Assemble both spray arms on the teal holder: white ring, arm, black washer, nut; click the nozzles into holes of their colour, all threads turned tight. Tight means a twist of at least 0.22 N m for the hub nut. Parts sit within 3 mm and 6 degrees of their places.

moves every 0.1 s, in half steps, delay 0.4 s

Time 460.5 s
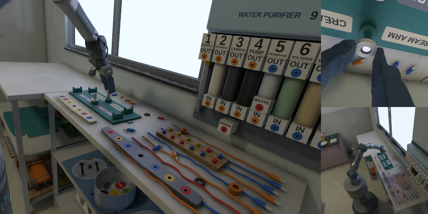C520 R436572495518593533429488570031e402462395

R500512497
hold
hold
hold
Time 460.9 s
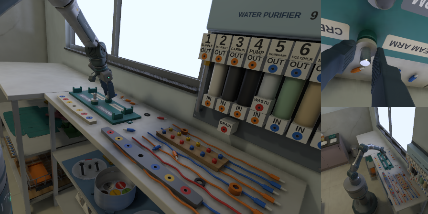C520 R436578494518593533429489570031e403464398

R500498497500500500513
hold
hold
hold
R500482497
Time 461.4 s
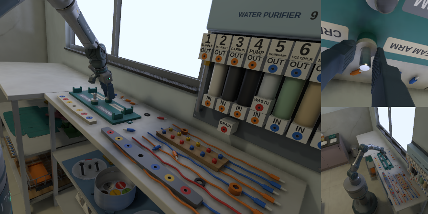C520 R436579495518593533430489570031e403465398

R500454497
R507428482500494500500
R515420456497486500500
R528432425495478503513
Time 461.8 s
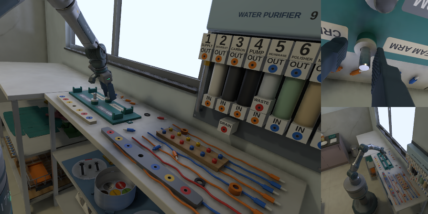C520 R436579495518593533430488570044e403465398

R541452400492470503500
R548470382492464503500
R549482375490460504500
R549490374490456503500
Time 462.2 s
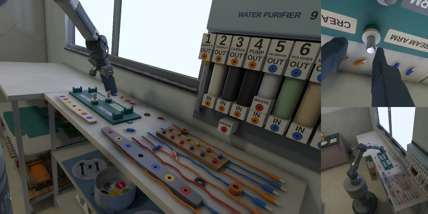C520 R437568491516593533426489567044e403458391

R549496374487452502500
R548500374487450500500
R548502372485450500500
R549506372485448498500
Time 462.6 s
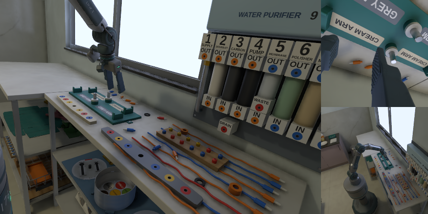C520 R447560469506595532412490547057e407448376

R551510371485448497500
R552512372485448495500
R552514372486448494500
R551516372486448495500
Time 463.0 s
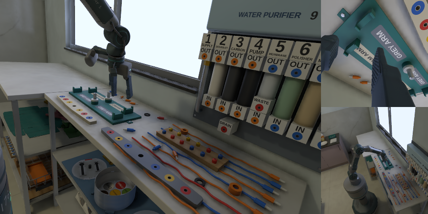C520 R458561440495597523401493510057e413444363

R553518372487450493500
R552522374488454492500
R552524374489458491500
R553528376491460491500
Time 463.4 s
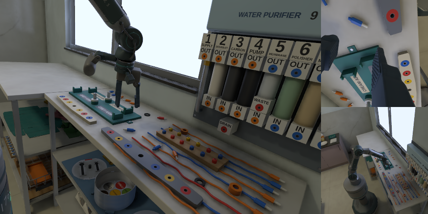C520 R469563414492599513404496473057e418442355

R553534380492464490500
R543540397493472492500
R530542426494482495500
R518532457496490496500
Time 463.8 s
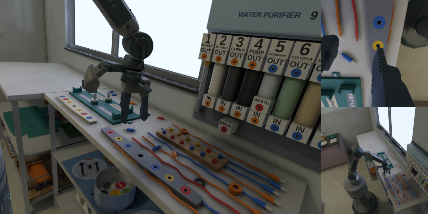C520 R479567392493600505416497447057e421442350

R507516482
hold
hold
hold
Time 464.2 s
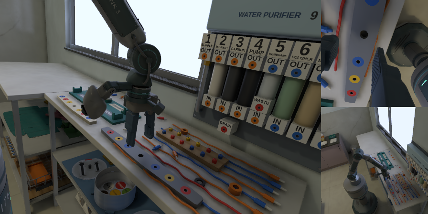C520 R488576370497600501429499430057e428444344

hold
hold
R497498503
hold
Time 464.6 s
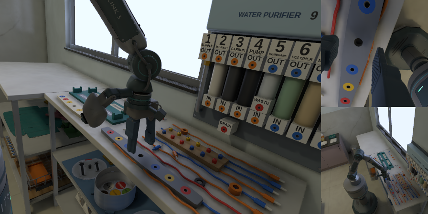C520 R489578369498600500430499429057e429445344

R499498501500498500500
hold
R499498499500500500500
R499500499
R504508499
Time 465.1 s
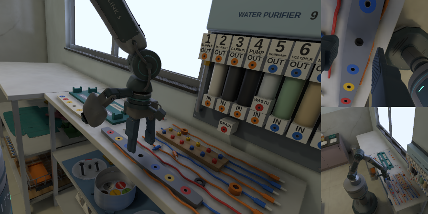C520 R489578370499600500429499429057e429445344

R510518499
R510528499
R501532499
R497534500
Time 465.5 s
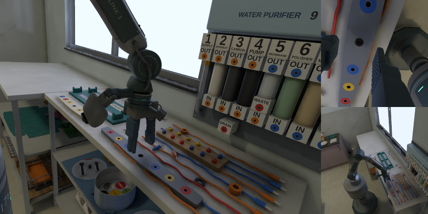C520 R489578370498600500430499429057e429445345

R497532500
R497520500
hold
hold
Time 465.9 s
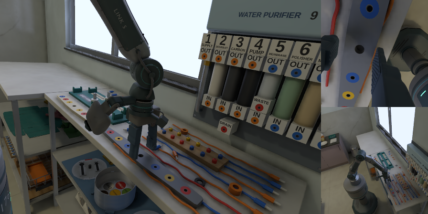C520 R491583369498600500430499429057e433448346

R499496499500500500483
hold
hold
hold
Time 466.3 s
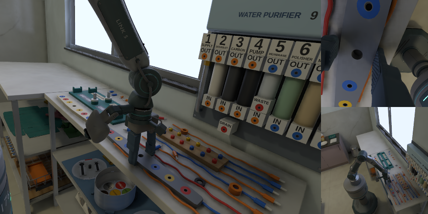C520 R490588369498600500430499429057e436450347

hold
hold
R497494500
R499474501
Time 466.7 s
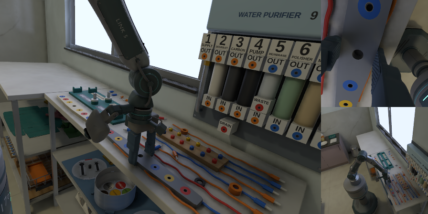C520 R491588369498600500430499429053e436450347

R497452503
R486434517
R473432535
R460442556
R450458569
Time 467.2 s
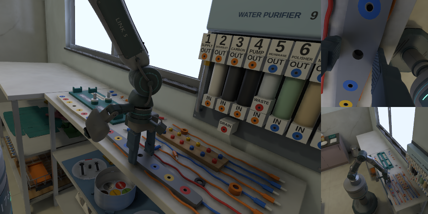C520 R491585369498600500430499429053e433448346

R444470578500498500500
R443474579
R443478579
R443482579
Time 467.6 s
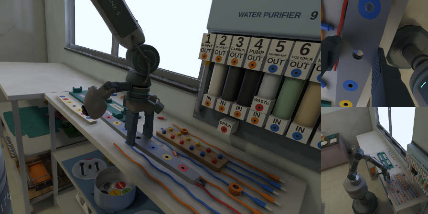C520 R486574376499600500430499429053e425443346

R444486580
R443488581500500500500
R441490580
R441490580
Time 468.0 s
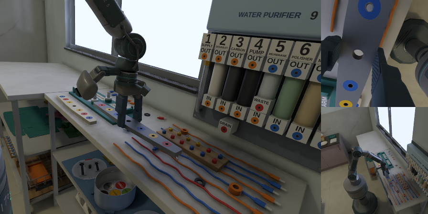C520 R473568394499600499430498428053e416441352

R443492579
R444492580
R444494580
R444494580
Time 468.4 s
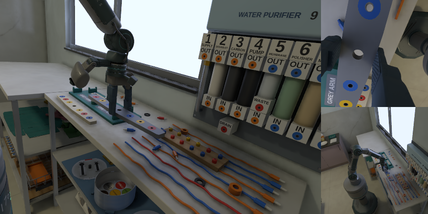C520 R461566411499600498430498428053e411442359

R443496579
R443498579
R443498579
R443498579
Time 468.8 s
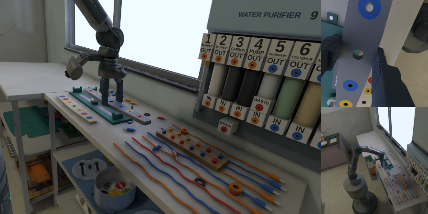C520 R450565426499600498430498428053e409443365

R443498579501500499500
R443500579
R443502579
R446504576
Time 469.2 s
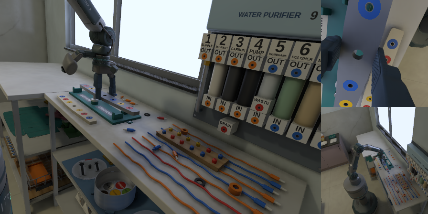C520 R437565445499600498430497428053e404448376

R451506565
R463508551
R479504527
hold
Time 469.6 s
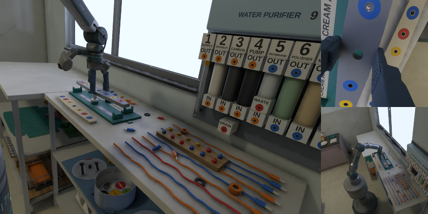C520 R426566460500600497430498428053e401452384

hold
R500496497
hold
R500504497
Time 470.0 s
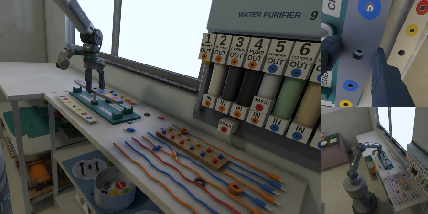C520 R419568471499600497430498428053e399457392

R501510496
R501516496
R500518497
R499520496
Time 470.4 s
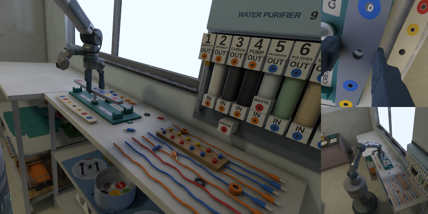C520 R418568471499600498430498428053e399457392

R500520497501498499500
R500514497
R499510499
R499504499500502500500
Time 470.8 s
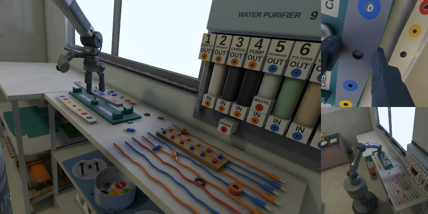C520 R419571471499600498430498428053e399459393

R499502499499506499500
R499500499499506499500
R500500500
R500502500501504501500
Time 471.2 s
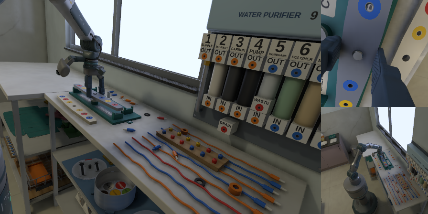C520 R419575471499600499431499428053e400460394

R500504500501502501500
R500502500503500500500
R500500497503498500500
hold
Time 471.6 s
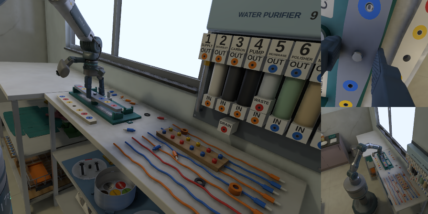C520 R419576471499600498430498429053e400460395

R500498497500496500500
R500500497500498500500
R499502499500500500500
hold
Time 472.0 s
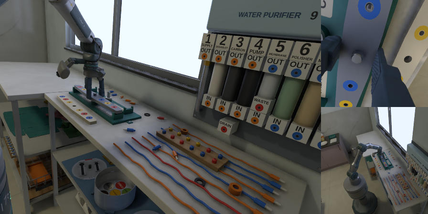C520 R419578471499600499430499429053e400460395

hold
hold
hold
R499498496500500500510
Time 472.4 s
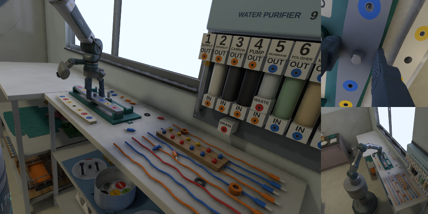C520 R419578471498600499430498429053e400461395

R499498496500500500508
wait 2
R500486497
R500462497
R486444486501500499495
R462442467
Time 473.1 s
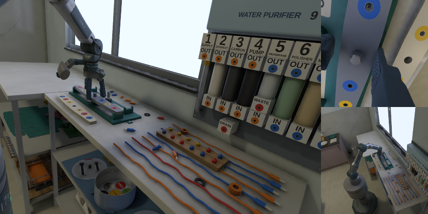C520 R419578471498600499430498429063e400461395

R434464444500500500500
R415500427
R417534430
R444550451499500501500
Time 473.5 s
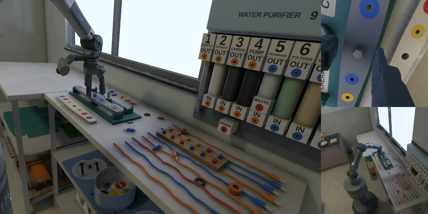C520 R418573470498600500430498429058e399458392

R472544474
hold
R497502494
hold
